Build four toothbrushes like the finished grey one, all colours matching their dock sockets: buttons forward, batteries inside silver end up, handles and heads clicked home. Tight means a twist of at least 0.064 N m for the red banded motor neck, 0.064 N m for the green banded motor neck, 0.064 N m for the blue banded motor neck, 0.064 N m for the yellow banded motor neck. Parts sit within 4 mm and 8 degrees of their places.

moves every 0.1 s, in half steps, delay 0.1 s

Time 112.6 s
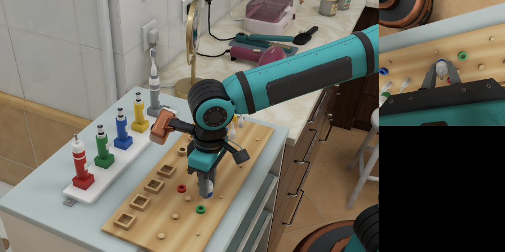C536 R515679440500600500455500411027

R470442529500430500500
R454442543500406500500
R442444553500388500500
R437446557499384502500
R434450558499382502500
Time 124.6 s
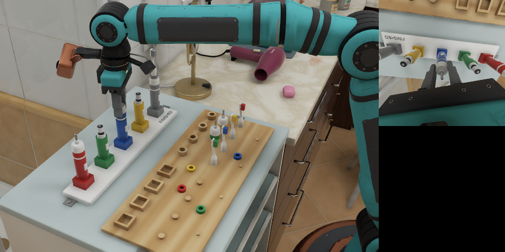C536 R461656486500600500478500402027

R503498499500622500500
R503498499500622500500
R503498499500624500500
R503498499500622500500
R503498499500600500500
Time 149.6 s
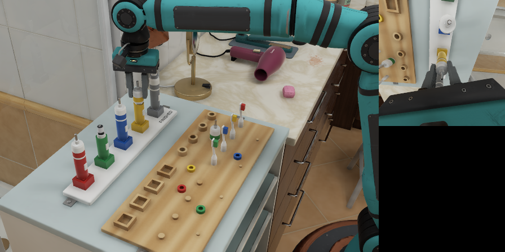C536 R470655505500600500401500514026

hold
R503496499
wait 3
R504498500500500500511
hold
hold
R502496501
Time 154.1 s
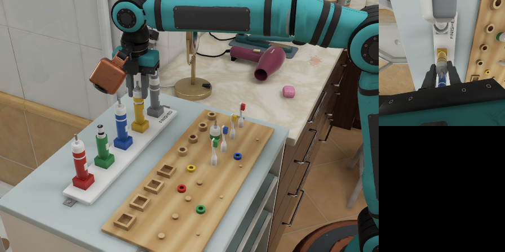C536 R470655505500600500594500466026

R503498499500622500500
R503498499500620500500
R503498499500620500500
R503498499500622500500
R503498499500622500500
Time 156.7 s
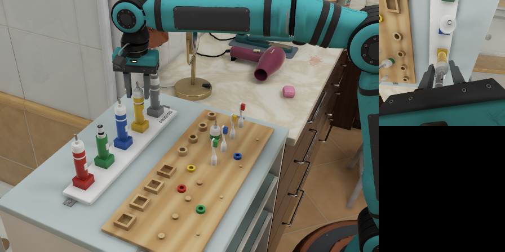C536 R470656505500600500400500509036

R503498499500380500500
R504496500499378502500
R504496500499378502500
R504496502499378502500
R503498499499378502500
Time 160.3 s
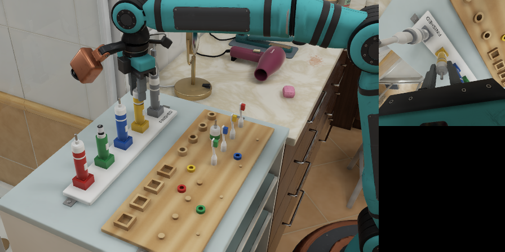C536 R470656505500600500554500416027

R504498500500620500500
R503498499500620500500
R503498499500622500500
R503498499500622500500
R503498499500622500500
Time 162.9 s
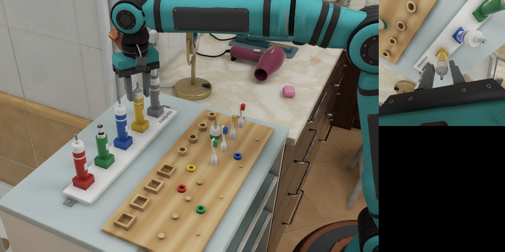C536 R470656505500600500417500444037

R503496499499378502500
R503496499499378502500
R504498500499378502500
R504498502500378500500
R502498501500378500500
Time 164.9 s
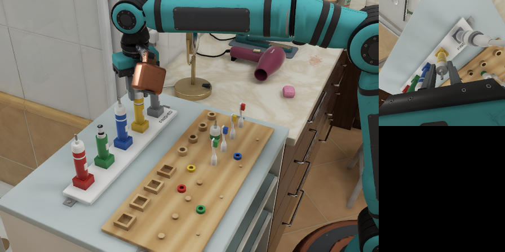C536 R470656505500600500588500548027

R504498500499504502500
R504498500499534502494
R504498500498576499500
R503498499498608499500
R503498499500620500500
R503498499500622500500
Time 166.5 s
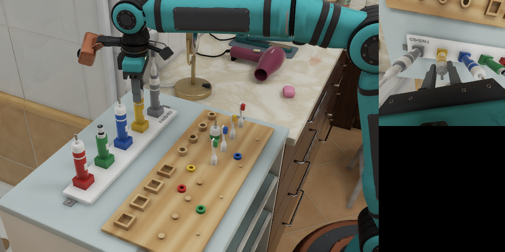C536 R470656505500600500481500402027

R504498502500624500500
R504498502500624500500
R504498500500622500500
R503498499501610498500
R503498499501594498500
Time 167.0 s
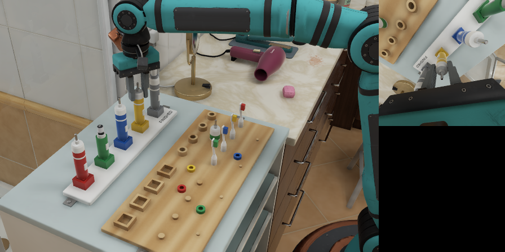C536 R470657505500600500409499458027

R502498501500572500500
R504498502500554500500
R504498502500534500500
hold
hold
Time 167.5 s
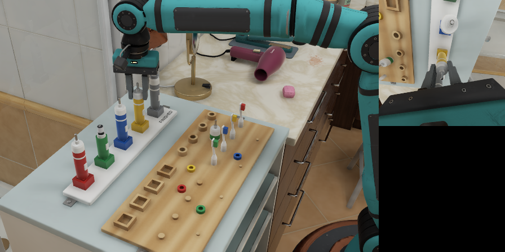C536 R470657505500600500401500512027

hold
R504498500500502500513
hold
R503498499
hold
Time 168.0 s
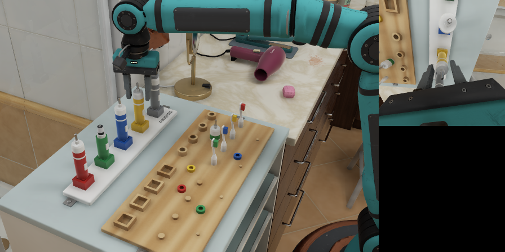C536 R471657505500600500401500514040

hold
hold
R504494502
R504478502
R504456500500498500500
R508424498500486500500
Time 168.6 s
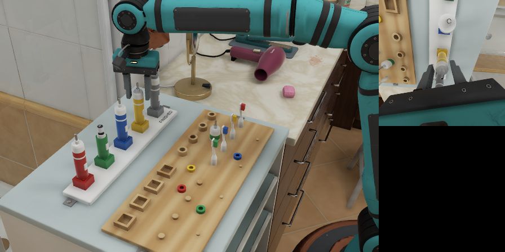C536 R470656505500600500401500514040

R518400496500470500500
R543396492500452500500
R573412487500442500500
R602446480500438500500
R617476477500436500500
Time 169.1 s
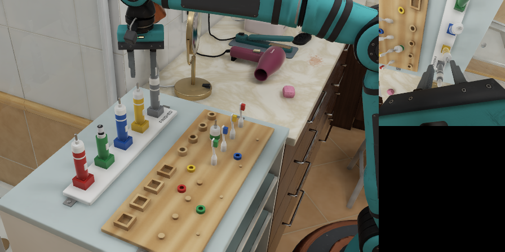C536 R476638503500600500401500489040

R624506477500436500500
R624524477500434500500
R620542476500434500500
R617552477500434500500
R607566479500436500500
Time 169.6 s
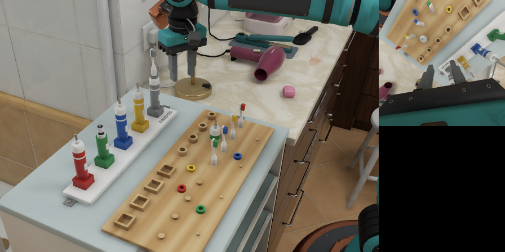C536 R502639498500600500418500443040

R599574481500436500500
R574584486500446500500
R548588492500458500500
R521578495500476500500
R508560498
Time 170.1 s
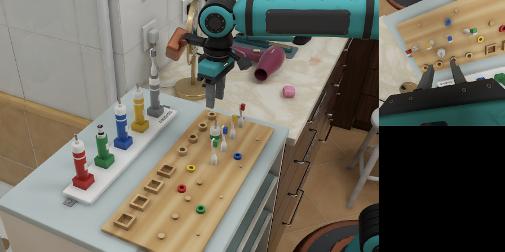C536 R522656495500600500451500413040

R504532497
hold
hold
R502498501
hold
hold
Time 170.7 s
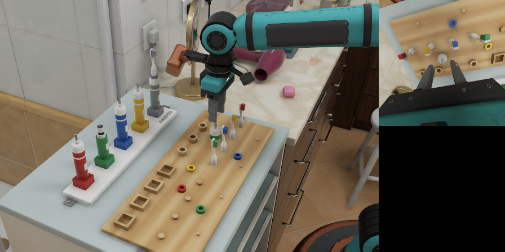C536 R522664495500600500455500411040

hold
R501514498
R501532498
R501552498
R501560498
R501556498
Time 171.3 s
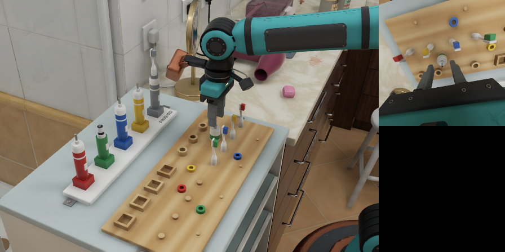C536 R522669495500600500455500411040

R503544499
R503526499
R503514499
hold
hold
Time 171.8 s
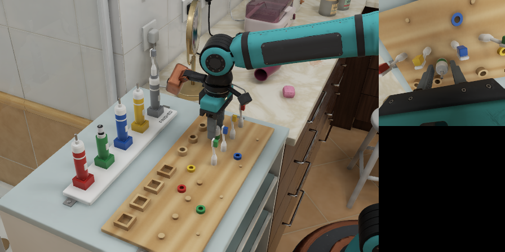C536 R522678494500600500455500411040

hold
R502498501500500500460
hold
hold
hold
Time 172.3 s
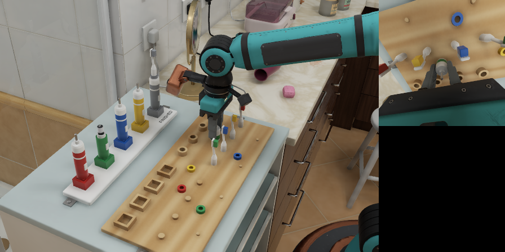C536 R522679495500600500455500411026

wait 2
R501476498499486502500
R497454496499468502500
R484426491500436500500
R468414487500410500500
R449412481500392500500
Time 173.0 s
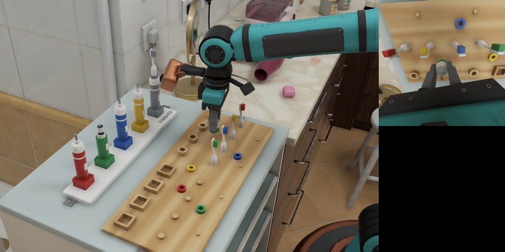C536 R520670494500600500479500402026

R436420474498386499500
R426430469498384499500
R418440467498384499500
R412448466499384502500
R408454464499384502500
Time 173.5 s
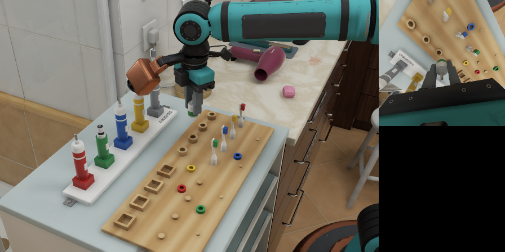C536 R505654488501600500562500422026

R406460463499384502500
R406464463498384499500
R404470463498386499500
R404474463500386500500
R402478463499384502500
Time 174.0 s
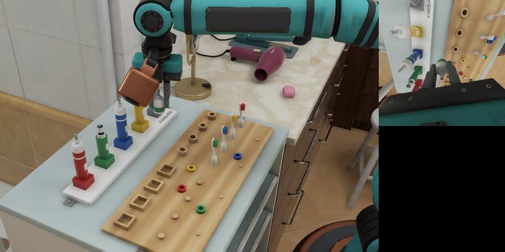C536 R483647479500600500600500500026

R403480461499384502500
R402486463500384500500
R402492463500386500500
R408500464500390500500
R418506467500402500500
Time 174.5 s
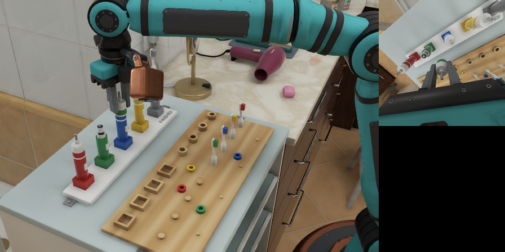C536 R461644471500600500563500578026

R443516476500428500500
R468520487501456503500
R490516497501480503500
hold
R503500499500498500500
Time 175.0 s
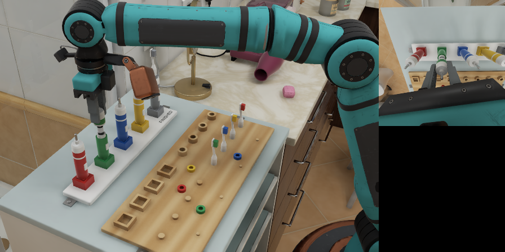C536 R451647467500600500524500597026

hold
hold
hold
R504500502
R504506502
R502508501
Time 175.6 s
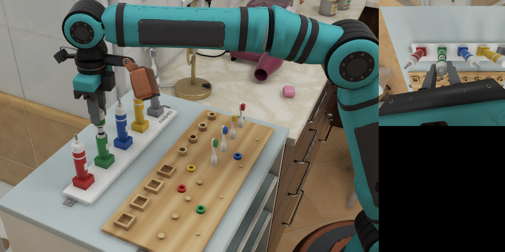C536 R451648467500600500524500597026

R502510501
R502508501
R504510500
R504508500
R503508499
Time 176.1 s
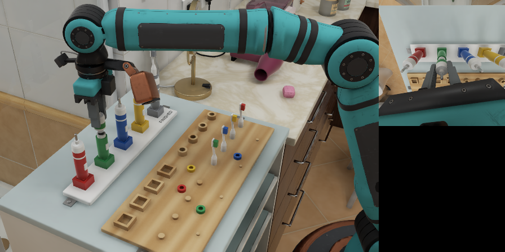C536 R451651467500600500524500597026

R503508499
R503510499
R504510500
R504510500
R503508499
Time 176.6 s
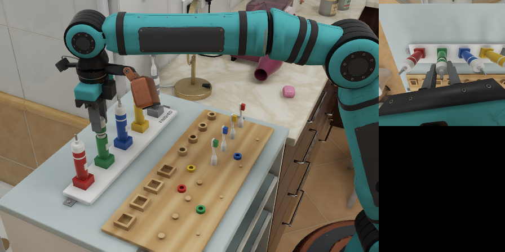C536 R451654467500600500524500597026

R503508499
hold
hold
hold
R502500501500542500500
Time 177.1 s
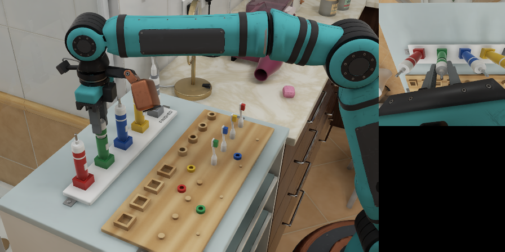C536 R451655467500600500524500597026

R502500501500586500500
R502502501500620500500
R502502501500628500500
R503502499500628500500
R503502499500628500500
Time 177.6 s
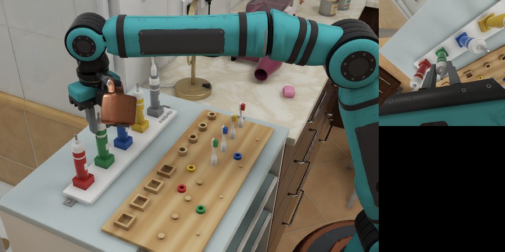C536 R451655467500600500581500559026

R504502500500628500500
R504500500500628500500
R504500500500628500500
R503500499500626500500
R503500499500626500500
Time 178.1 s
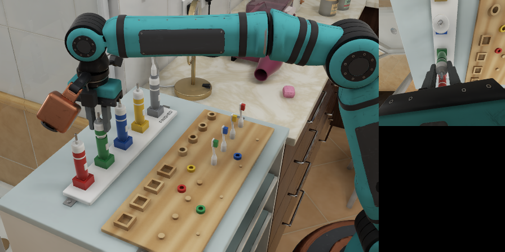C536 R451655467500600500594500465026

R503500499500628500500
R504500500500628500500
R503502499500628500500
R503502499500628500500
R503502499500628500500
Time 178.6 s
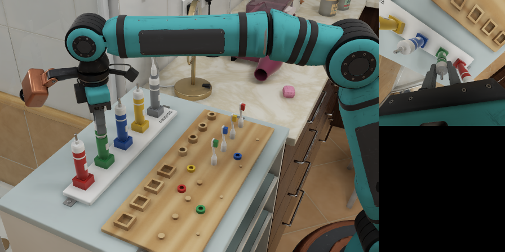C536 R451655467500600500524500403026

R503502499500628500500
R503502499500628500500
R503502499500628500500
R503502499500628500500
R503502499500626500500
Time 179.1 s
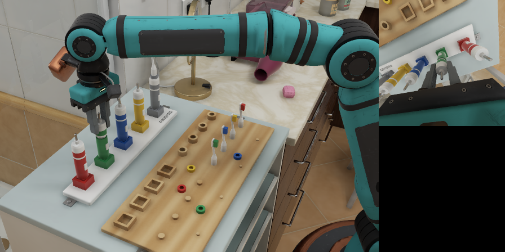C536 R451655467500600500432500426026

R503502499500626500500
R503500499500628500500
R503500499500628500500
R503500499500628500500
R503500499500628500500
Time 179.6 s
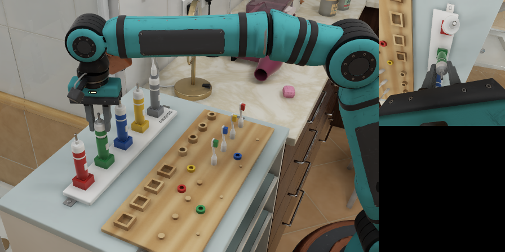C536 R451655467500600500401500515026

R502500501500628500500
R502500501500628500500
R502500501500628500500
R502500501500620500500
R502500501500584500500
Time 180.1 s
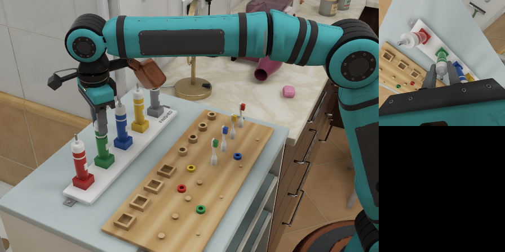C536 R451656467500600500458500591026

R503500499500542500500
hold
hold
hold
R503496499
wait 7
R503496499500500500511
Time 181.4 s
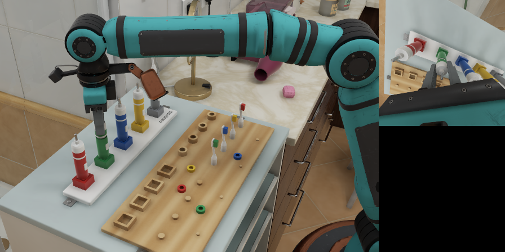C536 R451656467500600500484500599026

hold
hold
hold
R504498502500490500500
R504500502500450500500
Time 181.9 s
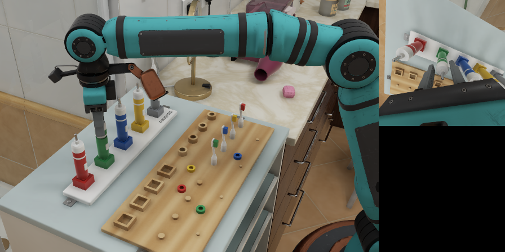C536 R451655466500600500483500599037

R502500501500408500500
R502500501499378502500
R502498501499368502500
R504496500500366500500
R503496499502366501500
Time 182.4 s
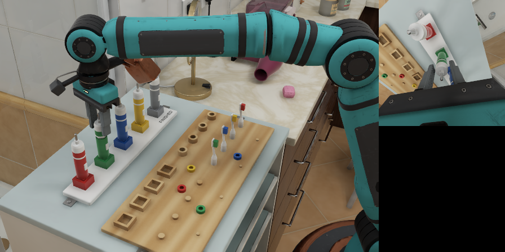C536 R451656467500600499420500560037

R503496499502368501500
R502498501499368502500
R504496502499368502500
R504496502499368502500
R504496500501368503500
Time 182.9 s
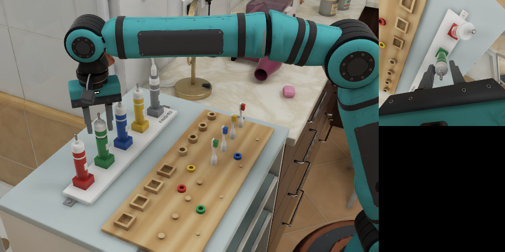C536 R451656467501600499407500463037

R503496499501368503500
R503496499499368502500
R503496499500368500500
R502496501500368500500
R503498499499368502500
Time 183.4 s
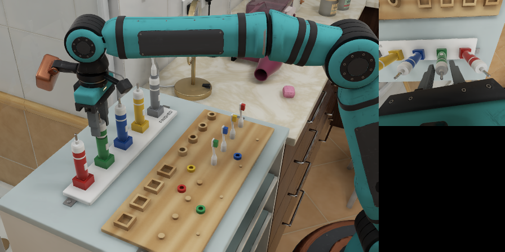C536 R451656467501600500484500401037

R504496502499368502500
R504496500499368502500
R504496502499368502500
R503498499498368499500
R502496501500368500500
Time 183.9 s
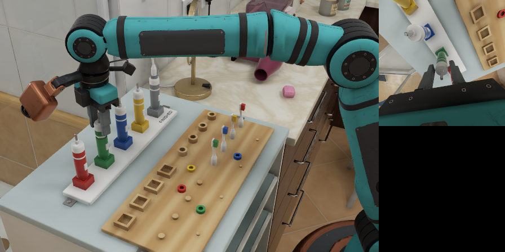C536 R451656467500600500576500435037

R502496501500368500500
R502496501500368500500
R503496499498378499500
R503498499498418499500
R503496499500460500500
